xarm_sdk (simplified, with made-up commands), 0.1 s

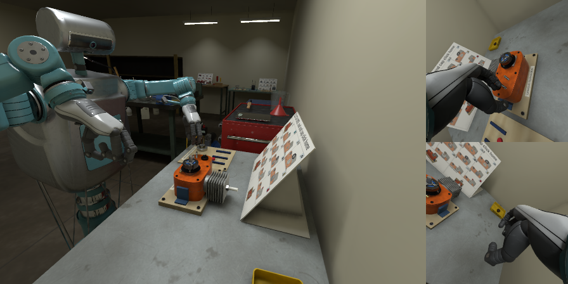R 475 -296 233, 0 0 -100, 100 -1 0, 27, tips 16 18 106, 16 76 108, 6 43 74. L 494 89 155, 0 0 -100, -75 66 0, 37, tips 15 -22 124, 24 -74 125, 6 -75 125. Base. Camera 779 -577 430, -26 89 -37, 96 29 3
right.set_servo_cartesian([475.0, -296.1, 233.3, 179.9, 0.0, 89.4])
right.set_gripper_position(240)
right.move_thumb(15.8, 17.7, 106.3)
right.move_index(16.1, 76.2, 107.8)
right.move_middle(6.4, 43.3, 74.3)
left.set_servo_cartesian([494.5, 88.7, 155.3, -179.7, -0.1, -131.1])
left.set_gripper_position(332)
left.move_thumb(15.4, -22.2, 123.9)
left.move_index(23.5, -74.4, 125.2)
left.move_middle(6.3, -74.8, 124.7)
base.move(0.0, 0.0, 0.0)

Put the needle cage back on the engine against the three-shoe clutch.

right.set_servo_cartesian([475.1, -296.1, 233.4, 179.9, 0.0, 89.4])
right.set_gripper_position(236)
right.move_thumb(16.0, 18.0, 106.9)
right.move_index(16.1, 75.8, 107.7)
right.move_middle(6.4, 43.4, 73.6)
left.set_servo_cartesian([486.6, 110.8, 147.2, -179.7, 0.0, -122.4])
left.set_gripper_position(344)
left.move_thumb(15.4, -20.3, 123.9)
left.move_index(23.4, -73.7, 125.1)
left.move_middle(6.3, -74.9, 125.6)
base.move(0.2, 0.0, 0.0)
